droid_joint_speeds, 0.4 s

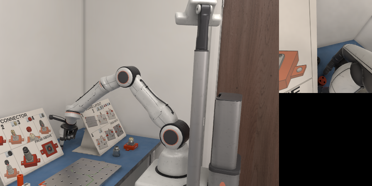R joints 6 40 89 -64 31 92, 805 -133 23, 20 9 -97, 57 -82 4, 22, tips 22 35 176, 21 96 178, 9 62 99, -14 58 89, -30 56 79. Torso joints 505. Base. Camera -217 1196 614, 36 -92 -15, -93 -36 3

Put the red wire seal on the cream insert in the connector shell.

[0.00, 0.02, 0.00, -0.02, -0.01, 0.02, 0.84, -0.003, 0.004, 0.002, 0.000, 0.000, 0.000, 0.001, -0.001, 0.007, 0.000, -0.004, 0.007, 0.001, 0.000, 0.009, 0.000, 0.000, 0.000, 0.000]
